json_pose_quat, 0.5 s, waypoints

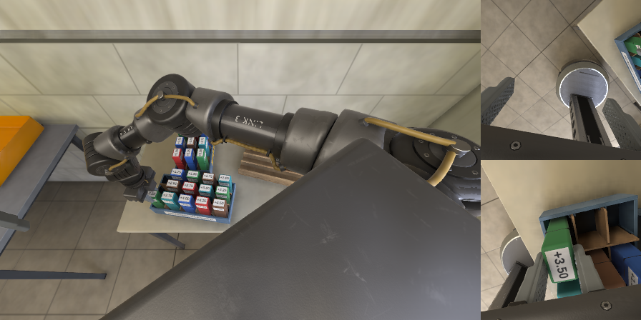R 510 80 972, 0 -1 -100, 74 -68 0, 31. L 431 330 1237, 0 0 -100, 0 -100 0, 110. Base. Head -35 57. Camera 108 -40 1620, 44 -31 -84, -57 -82 0
{"right": {"position": [0.510, 0.080, 0.972], "rotation": [0.002, 0.916, 0.401, -0.002], "gripper": 0.031}, "left": {"position": [0.431, 0.330, 1.237], "rotation": [0.000, 1.000, 0.000, 0.000], "gripper": 0.110}, "base": [0.000, 0.000, 0.000], "head": [-0.605, 1.001]}

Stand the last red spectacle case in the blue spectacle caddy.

{"right": {"position": [0.509, 0.080, 0.971], "gripper": 0.046}}
